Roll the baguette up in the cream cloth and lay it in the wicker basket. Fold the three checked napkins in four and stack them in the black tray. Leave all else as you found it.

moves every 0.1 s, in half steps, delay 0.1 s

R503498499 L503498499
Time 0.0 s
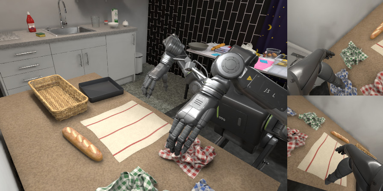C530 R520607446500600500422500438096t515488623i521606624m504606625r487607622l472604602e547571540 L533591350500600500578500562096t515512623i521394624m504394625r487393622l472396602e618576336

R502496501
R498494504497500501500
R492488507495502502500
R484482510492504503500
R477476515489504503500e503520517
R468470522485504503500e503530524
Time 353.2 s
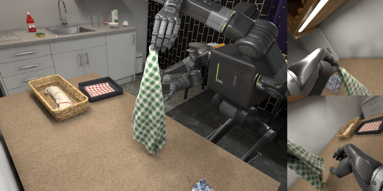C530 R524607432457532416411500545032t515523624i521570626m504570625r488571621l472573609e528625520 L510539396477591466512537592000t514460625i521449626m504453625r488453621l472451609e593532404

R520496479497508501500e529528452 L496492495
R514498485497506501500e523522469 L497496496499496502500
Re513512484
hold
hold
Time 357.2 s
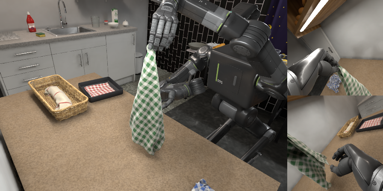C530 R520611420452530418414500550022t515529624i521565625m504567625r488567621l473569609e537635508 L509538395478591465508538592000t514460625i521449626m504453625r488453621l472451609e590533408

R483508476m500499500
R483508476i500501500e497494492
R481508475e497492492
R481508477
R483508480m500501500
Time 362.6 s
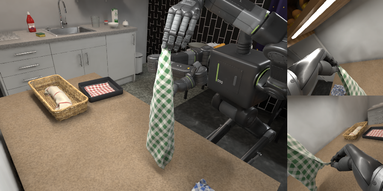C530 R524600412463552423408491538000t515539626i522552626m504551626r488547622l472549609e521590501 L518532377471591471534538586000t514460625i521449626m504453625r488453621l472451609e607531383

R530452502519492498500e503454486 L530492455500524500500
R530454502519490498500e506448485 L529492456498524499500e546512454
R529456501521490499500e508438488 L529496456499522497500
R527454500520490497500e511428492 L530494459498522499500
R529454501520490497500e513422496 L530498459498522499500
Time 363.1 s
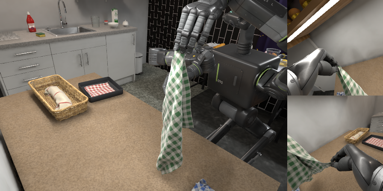C530 R531590412470564430405487529000t515539626i522552626m504551626r488547622l472549609e522578498 L525530365466591476550539577000t514460625i521449626m504452625r488453621l472451609e619535371

R530454499520490497500e518422496 L530500459498524499500
R528456499521490499500e522422496 L529502461500522500500
R529458497519490498500e522430496 L529506461498522499500
R529458497519490498500e527432496 L530508464498522499500
R529458497520490497500e530430499 L529510465499524497500
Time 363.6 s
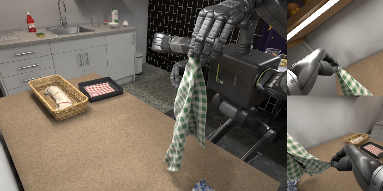C530 R538580412476576440403484518000t515539626i522552626m504551626r488547622l472549609e527559497 L532531355463591482564539566000t513460625i521449626m504452626r488453621l472451609e629541362

R527458496519490498500e535430498 L529508465498522499500
R528462494519490498500e536438496 L529512465498522499500
R529464492519490498500e539440493 L531514466498522499500
R527462491520490497500e543440495 L530516468501522498500
R527462491520490497500e544444493 L531516471500522500500
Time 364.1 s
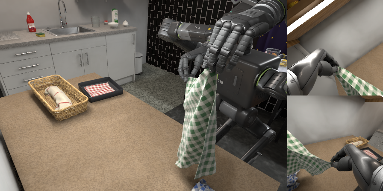C530 R545571410482586452402484508000t515539626i522552626m504551626r488547622l472549609e535543496 L539535346462592488576539552000t513460625i521449626m504452626r488453621l472451609e638548356

R527464491519490498500e546450490 L529520470498522499500
R528464490519490498500e549452487 L529520470498524499500
R529466488519490498500e548462482 L530522473498524499500
R528466485519492498500e547468479 L530522473498522499500
R528468485519490498500e549470478 L531522475498522499500
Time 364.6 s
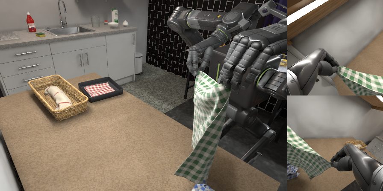C530 R552563407488593466401486497000t515540626i522552626m504551626r488547622l472549609e546530494 L546540338461592495585538536000t513460625i521449626m504452626r488453621l472451609e646556352

R528468485519490498500e554468478 L530524477499522497500
R526470484519490498500e557472477 L530526477499522497500
R527468482519490498500e555478472 L529524479498522499500
R524472483519492498500e546490467 L529524479498520499500
R522474484514492498500e538498466 L524520483498518499500
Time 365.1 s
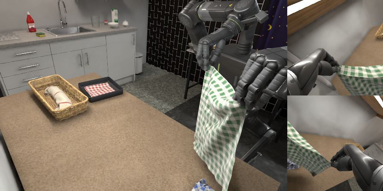C530 R559557403491598481402489487000t515540626i523552626m504551626r488547622l472549609e559523489 L553547332461592501591538519000t513460625i521449626m504452626r488453621l472451609e651562349

R518480487512494499500e532502469 L520518488500516500500
R514486491509494500500 L514514494501512498500
R512486495507496499500 L511508497501510498500
R507492499 L510504498
hold
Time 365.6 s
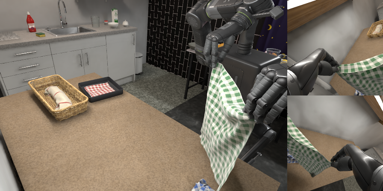C530 R563552400493599491402491480000t515540626i523552626m504551626r488547622l472549609e566523483 L558552328463593506593537507000t513460625i521449626m504451626r488453621l472451609e653565349

R501498503
L500496504498500499500
hold
hold
hold
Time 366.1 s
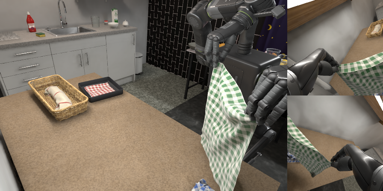C530 R563552399493599491402492480000t515540626i523552626m504551626r488547622l472549609e566523483 L558552328463593506593537506000t513460625i521449626m504451626r488453621l472451609e653565349

hold
hold
R501496507 L499496506
hold
hold
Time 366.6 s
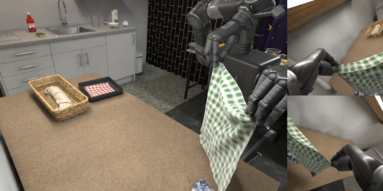C530 R563552399493599491402492480000t515540626i523552626m504551626r488547622l472549609e566523483 L558552328463593506593537506000t513460625i521449626m504451626r488453621l472451609e653565349

hold
hold
hold
hold
hold
